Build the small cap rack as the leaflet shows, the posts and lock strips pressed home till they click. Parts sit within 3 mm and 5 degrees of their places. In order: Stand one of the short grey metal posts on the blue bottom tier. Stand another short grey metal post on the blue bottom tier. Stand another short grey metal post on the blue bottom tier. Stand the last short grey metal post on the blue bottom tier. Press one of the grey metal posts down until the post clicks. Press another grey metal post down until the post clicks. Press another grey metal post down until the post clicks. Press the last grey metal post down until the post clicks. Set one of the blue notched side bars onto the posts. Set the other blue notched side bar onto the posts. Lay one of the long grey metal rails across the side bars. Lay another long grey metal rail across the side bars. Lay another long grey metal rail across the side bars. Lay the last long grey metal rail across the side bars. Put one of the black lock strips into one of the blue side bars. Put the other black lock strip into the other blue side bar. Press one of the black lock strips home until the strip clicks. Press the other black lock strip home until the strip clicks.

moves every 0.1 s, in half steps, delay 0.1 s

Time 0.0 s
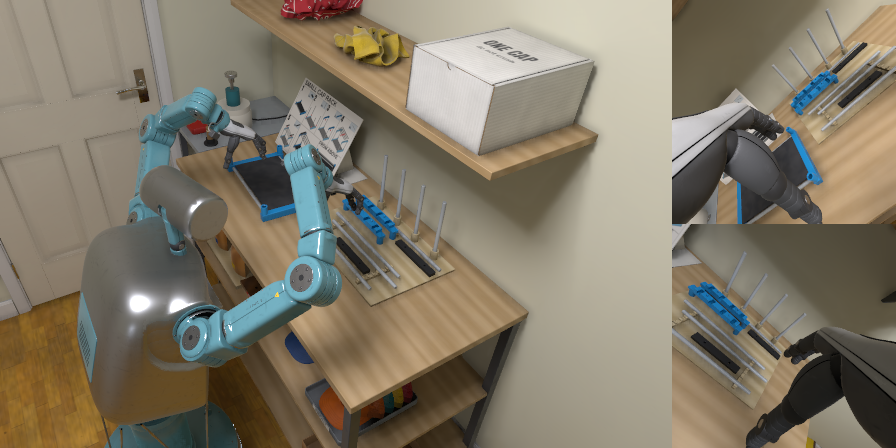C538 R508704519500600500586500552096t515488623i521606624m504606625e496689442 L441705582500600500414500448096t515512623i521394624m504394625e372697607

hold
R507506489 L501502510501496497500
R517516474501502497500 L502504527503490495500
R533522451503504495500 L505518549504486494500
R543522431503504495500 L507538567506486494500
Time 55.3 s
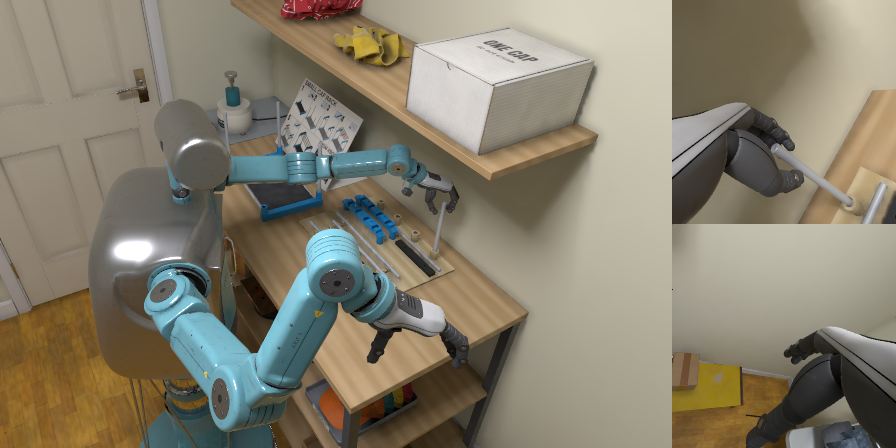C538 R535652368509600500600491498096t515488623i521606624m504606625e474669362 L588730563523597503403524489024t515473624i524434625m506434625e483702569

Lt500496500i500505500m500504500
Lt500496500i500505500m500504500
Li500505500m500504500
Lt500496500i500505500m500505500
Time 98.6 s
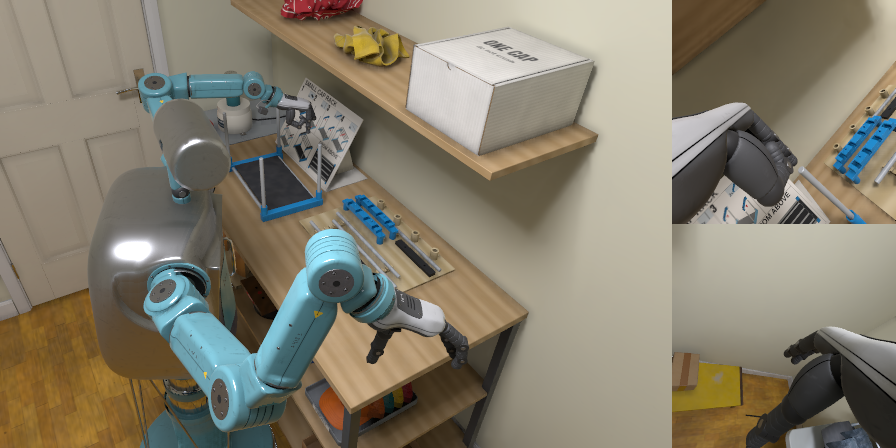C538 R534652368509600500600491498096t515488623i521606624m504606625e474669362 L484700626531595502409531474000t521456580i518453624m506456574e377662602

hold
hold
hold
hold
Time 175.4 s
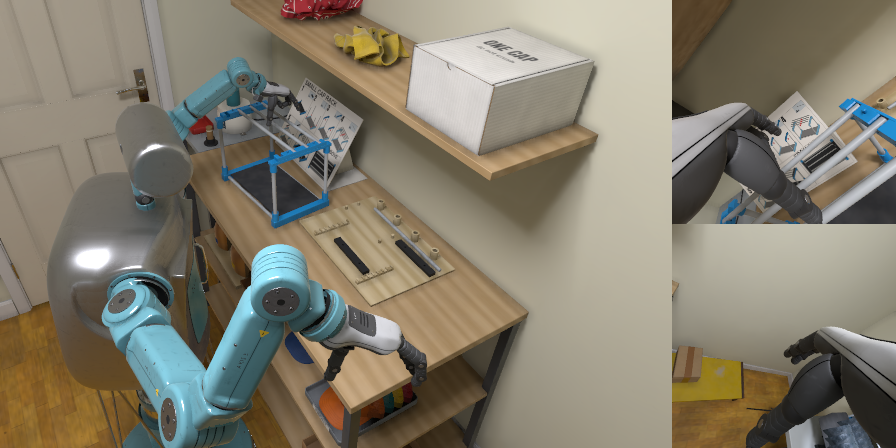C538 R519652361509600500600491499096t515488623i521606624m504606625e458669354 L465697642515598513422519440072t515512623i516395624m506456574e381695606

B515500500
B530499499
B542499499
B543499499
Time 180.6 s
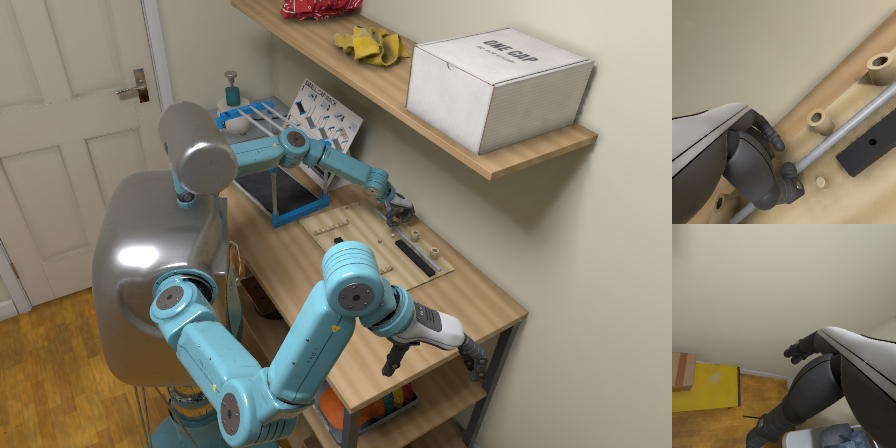C538 R540652363509600500600491499096t515488623i521606624m504606625e479669356 L563770595500600500414500449010t518471606i517435608m506457574e475694584

L499508503
L499518503
L499532503
L500538500
L500532500
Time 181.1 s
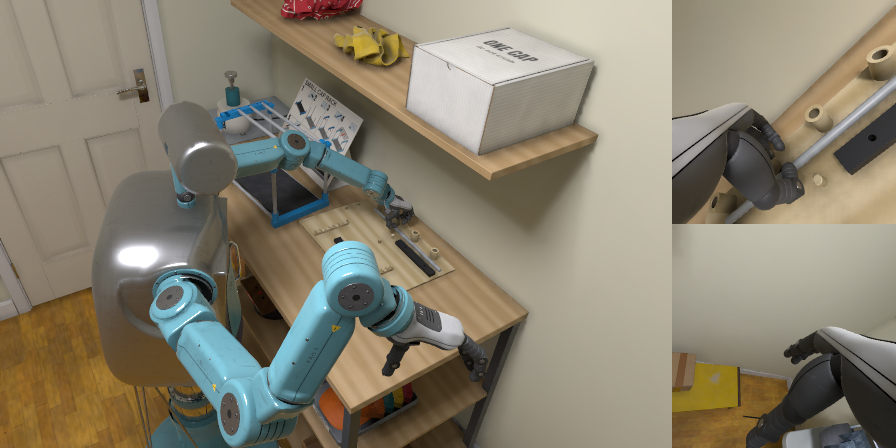C538 R540652363509600500600491499096t515488623i521606624m504606625e479669356 L563774595500600500414500449010t518471606i517435608m506457574e475696583

L500520500
L500508500
hold
hold
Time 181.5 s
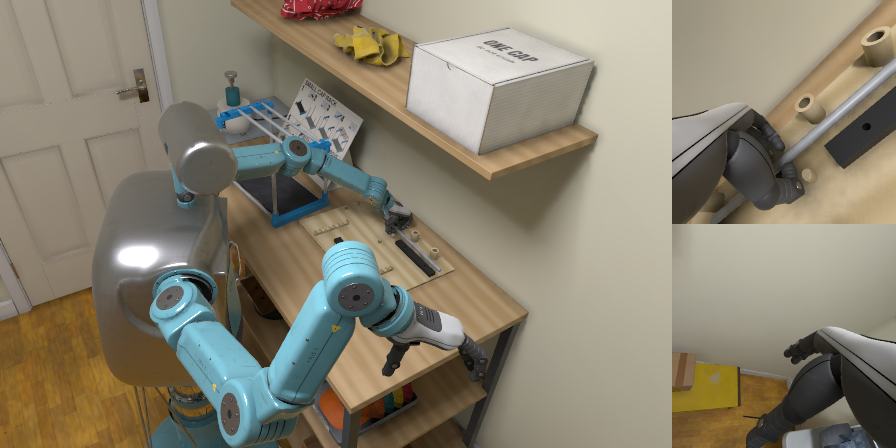C538 R540652363509600500600491499096t515488623i521606624m504606625e479669356 L563778595500600500414500449010t518471606i517435608m506457574e476699581

Lt500497500i500503500
Lt500495500i501505500
hold
Li501505500
Lt500498500i500505500
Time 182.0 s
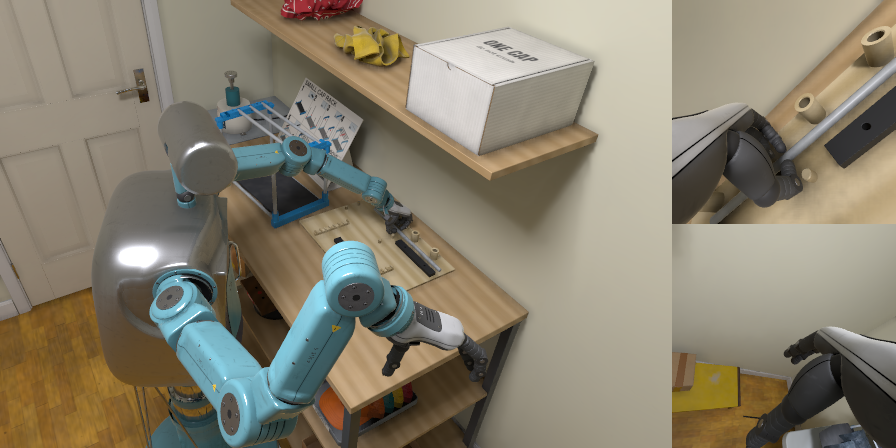C538 R540652363509600500600491499096t515488623i521606624m504606625e479669356 L563778595500600500414500449004t518467606i518439608m506457574e476699581

Li500505500
Lt500498500i500505500
Lt500501499i500501499
L500502500t501497497i501504497m500500498
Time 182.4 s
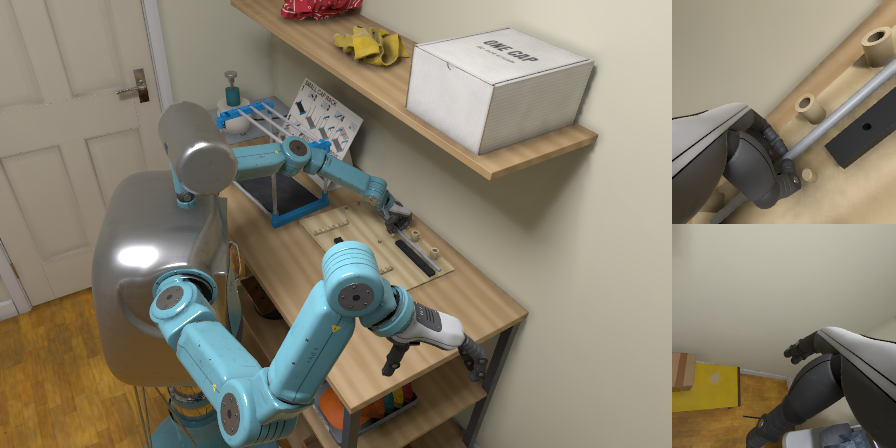C538 R540652363509600500600491499096t515488623i521606624m504606625e479669356 L563778595500600500414500449001t518466607i518444609m506457574e476699581

Lt501493496i502506496m500500497
Lt501492496i502507496m500500497
L500496500t500491496i501508496m500500497
L500492500m500500497
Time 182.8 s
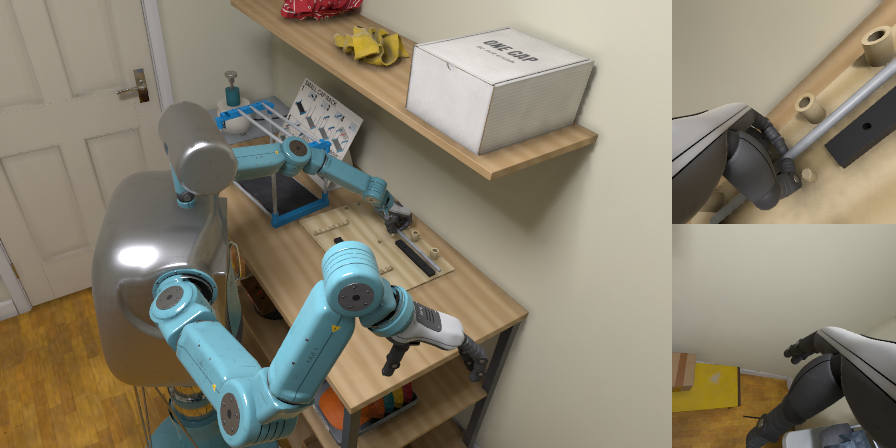C538 R540652363509600500600491499096t515488623i521606624m504606625e479669356 L563778595500600500414500449001t518466606i520444608m506457571e476699581

L500486500i501509496m500500497
L500484500m500500497
L502482499
L500482500m500500497
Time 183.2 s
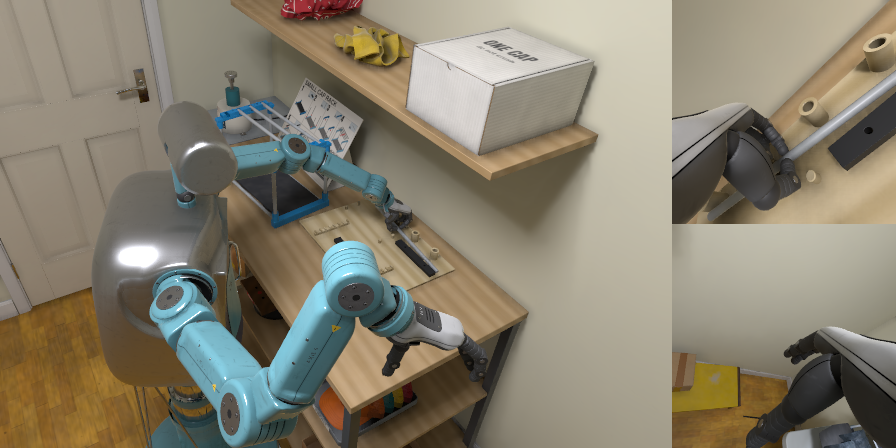C538 R540652363509600500600491499096t515488623i521606624m504606625e479669356 L563776595500600500414500449001t518466606i520444609m506456567e475698582

L500486500
L500490500m500500497e501486502
L500494500
hold
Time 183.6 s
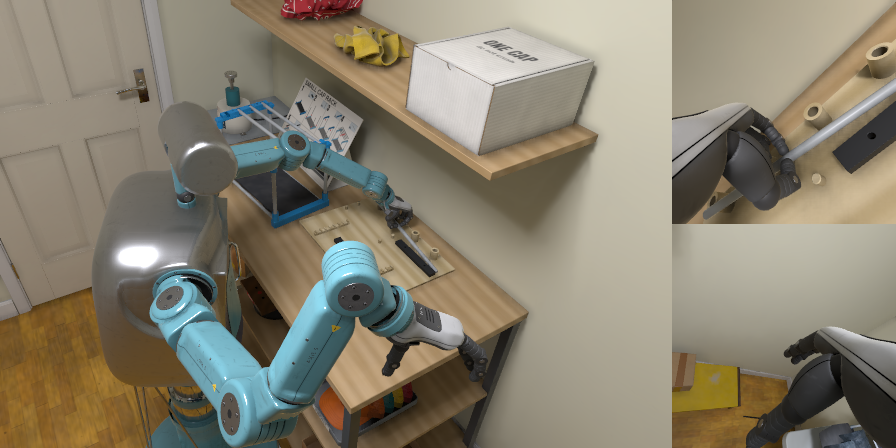C538 R540652363509600500600491499096t515488623i521606624m504606625e479669356 L563773595500600500414500449001t518466606i520444609m506456564e475695583

Lt501491496m500499499
hold
hold
hold
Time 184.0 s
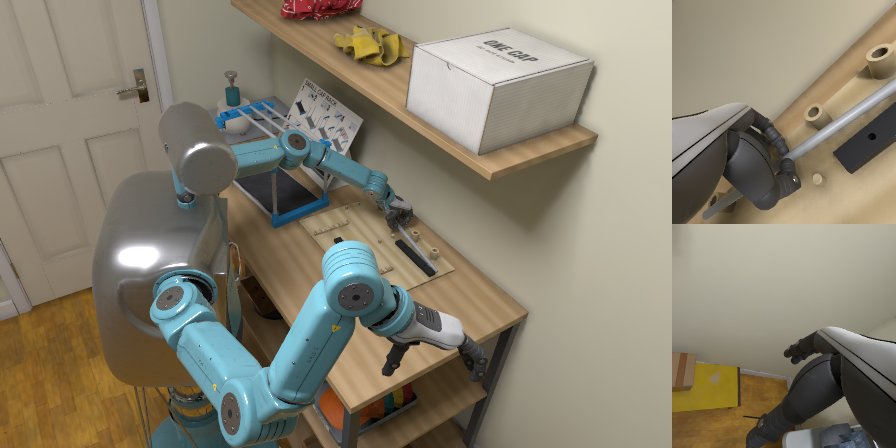C538 R540652363509600500600491499096t515488623i521606624m504606625e479669356 L563773595500600500414500449001t518466607i520444609m506455563e475695583

L500472500
L498442501
L492414502499498498500
L486404502
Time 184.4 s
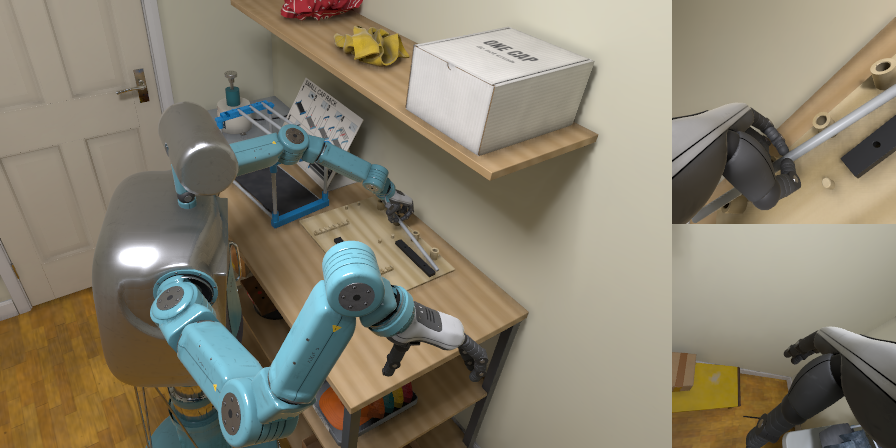C538 R540652363509600500600491499096t515488623i521606624m504606625e479669356 L563763595500600500414500448001t518466607i520444609m506455563e473689587

L480396504497498499500e466442532
L473396507e461438529
L464398512498498501500
L456402514
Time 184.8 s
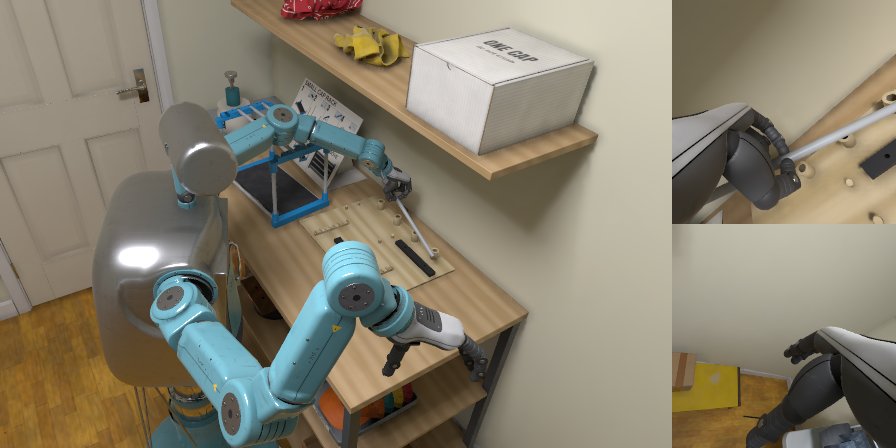C538 R540652363509600500600491499096t515488623i521606624m504606625e479669356 L557741597501600499415501447001t518466607i520444609m506455563e464677594

L447408517498498501500
L441412519
L432418522497498499500
L426426524
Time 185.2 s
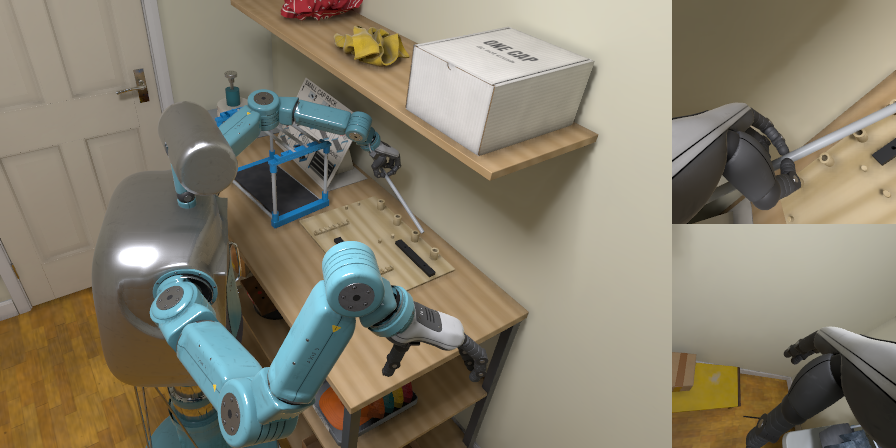C538 R540652363509600500600491499096t515488623i521606624m504606625e479669356 L547724600502600499416501446001t518466607i520444609m506455563e455672599

L419434529e419492531
L414442532498498501500e418498527
L411452536
L407460539498498501500
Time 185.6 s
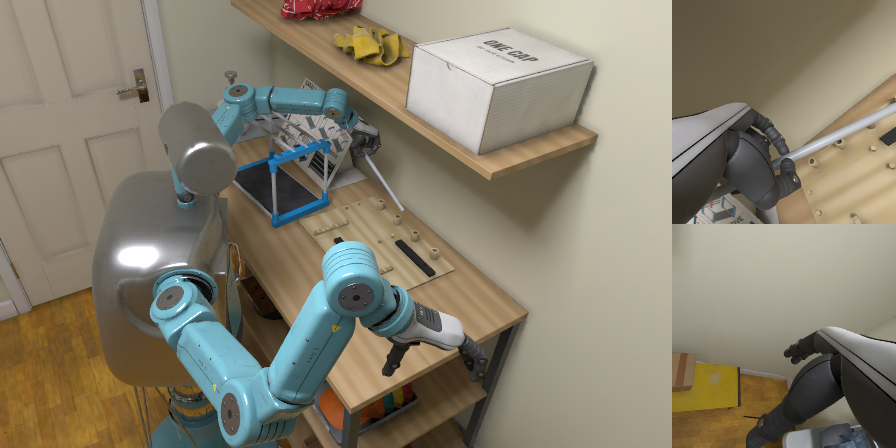C538 R540652363509600500600491499096t515488623i521606624m504606625e479669356 L529711606503600498416501445001t518466607i520444609m506455563e438670606

L406466541
L402474542498498501500
L401480545498498501500
L401484545498498501500
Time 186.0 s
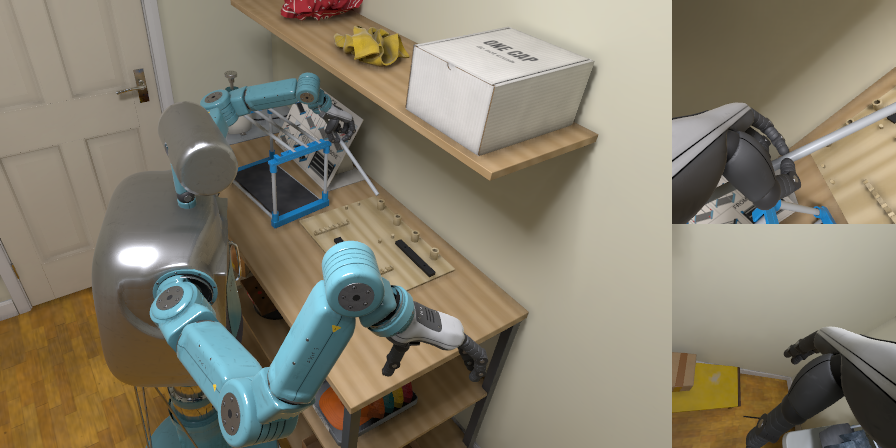C538 R540652363509600500600491499096t515488623i521606624m504606625e479669356 L507704616504600496417501444001t518466607i520444609m506455563e416681610

L402490547498498501500
L402494547500498500500
L402498547500496500500e448562488
L401500545498496501500
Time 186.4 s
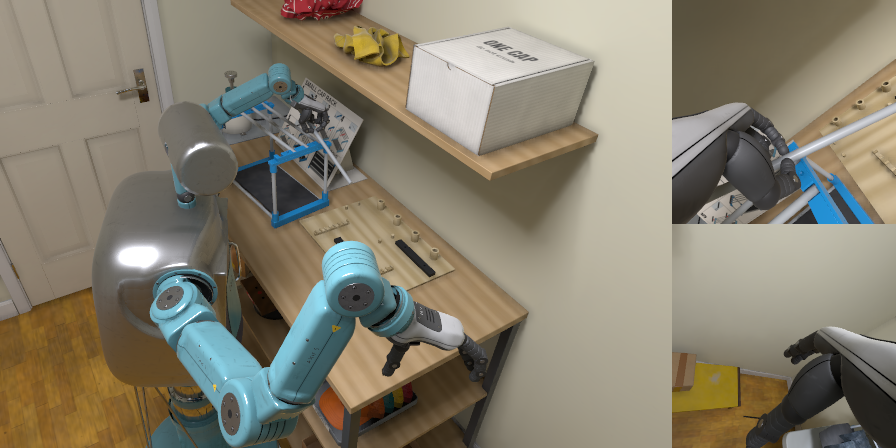C538 R540652363509600500600491499096t515488623i521606624m504606625e479669356 L489702624505600496418502443001t518466607i520444609m506455563e405690610

L401504545t502492495i500509494
L399506546498498501500e453542479
L399508546498496501500e453534478
L400510543498496501500e457526478
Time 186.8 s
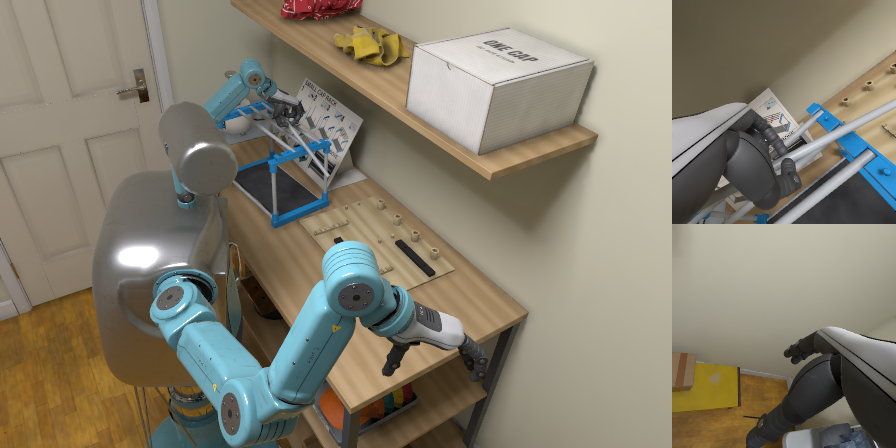C538 R540652363509600500600491499096t515488623i521606624m504606625e479669356 L468703634505600495419501441001t519466607i518444608m506455563e395702606

L400510543498496501500e455520477
L400510541498494501500
L401512539498494501500e456512474
L406514533497494499500e456504474
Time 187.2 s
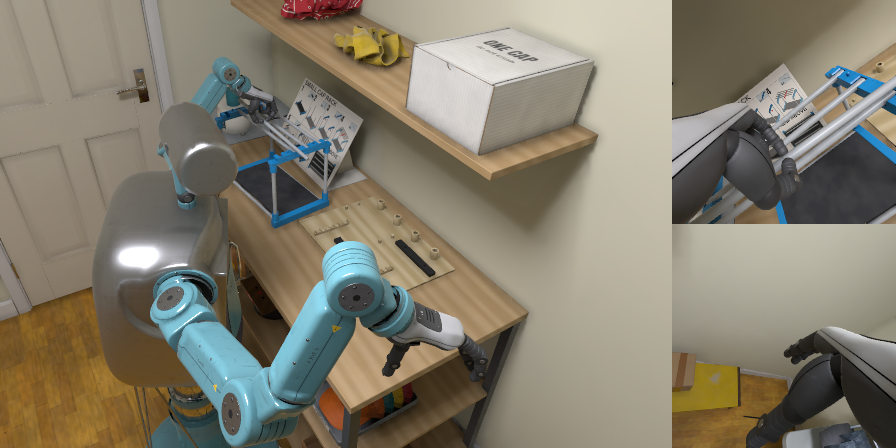C538 R540652363509600500600491499096t515488623i521606624m504606625e479669356 L444705644506600493421501438001t519466607i519445608m506455563e384708599

L424520525497494499500e465510476
L447524517498494501500
L474516511
L492506502
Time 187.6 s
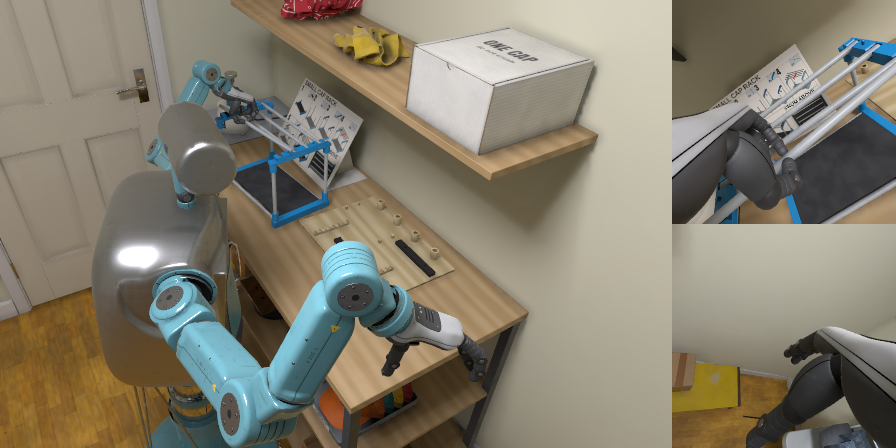C538 R540652363509600500600491499096t515488623i521606624m504606625e479669356 L432709648507599492424500435001t520466607i519445608m506455563e378709596

hold
hold
hold
L503502501500504500500
L503502501497510499500
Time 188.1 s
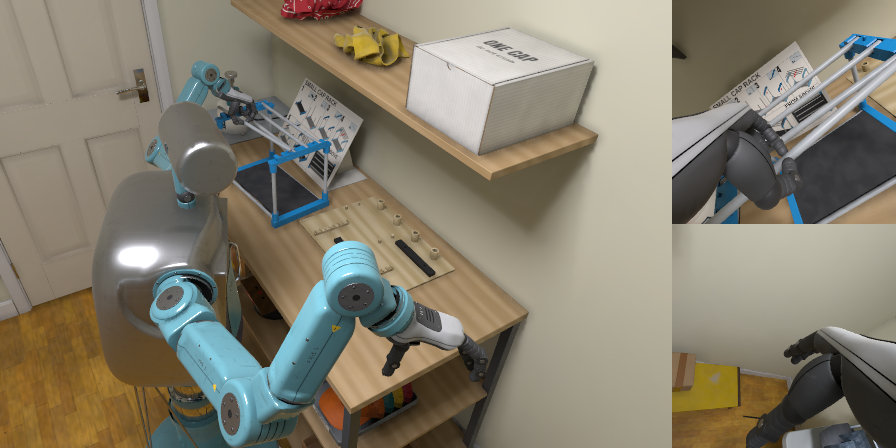C538 R540652363509600500600491499096t515488623i521606624m504606625e479669356 L432710648507599492423500436001t520466607i519445608m506455563e378709595

L503504501497516497500
L503506501496520495500
L504506501495518497500
L503504501497512497500t498491496i502508495
